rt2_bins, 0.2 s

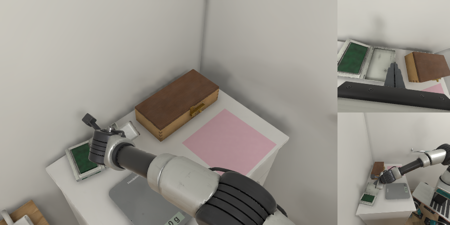R 552 542 58, 66 4 -75, 47 -80 37, 1. Camera -47 371 874, 65 3 -76, 4 -100 0

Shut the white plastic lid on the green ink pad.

0 126 137 138 96 108 138 255
